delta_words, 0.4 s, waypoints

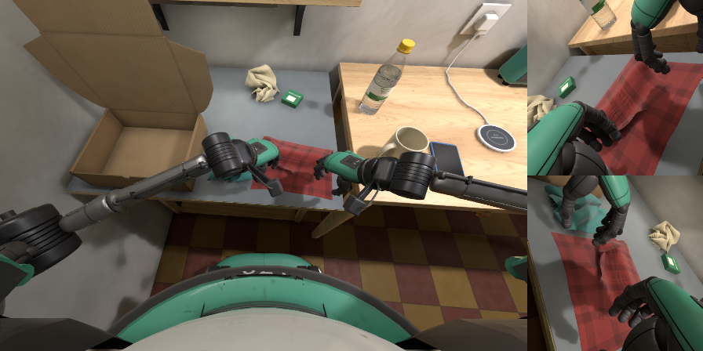R 171 487 224, 0 100 -1, -57 0 82, 42, tips 15 18 124, 21 75 125, 4 75 125, -13 75 122, -28 78 109. L 6 484 258, 0 100 0, -62 0 -78, 42, tips 15 -19 124, 21 -75 126, 4 -75 125, -12 -76 121, -28 -78 109. Base. Head 0 55. Camera 542, 0 89 45, 100 0 0

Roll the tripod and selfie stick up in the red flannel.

R right 7 down 19 away 6 cw 4t500500500i500500500m500500500r500500500l500500500 L right 1 down 22 away 4 ccw 2 open 1t500500500i500500500m500500500r500500500l500500500
